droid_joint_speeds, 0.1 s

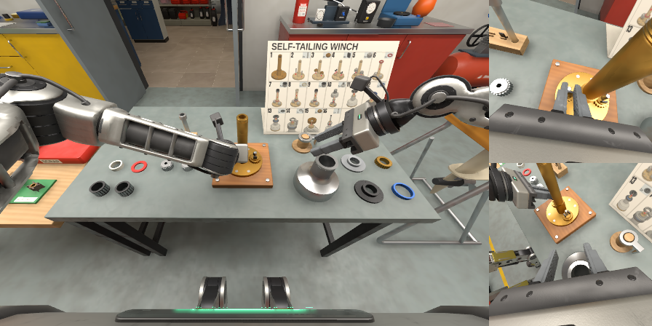R joints 103 73 -108 118 -71 46 -28, 428 -193 175, 27 58 -77, 90 -43 -1, 49. L joints 87 22 -112 113 -151 79 107, 488 47 91, 74 0 -67, -1 -100 0, 12. Torso joints 381. Base. Head 0 50. Camera 117 0 470, 64 0 -77, 0 -100 0

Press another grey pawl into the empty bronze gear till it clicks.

[0.00, 0.00, 0.00, 0.00, 0.00, 0.00, 0.00, 0.55, -0.03, -0.01, -0.01, -0.02, -0.03, -0.01, 0.01, 1.00, 0.000, 0.000, 0.000, 0.00, 0.00, 0.00]
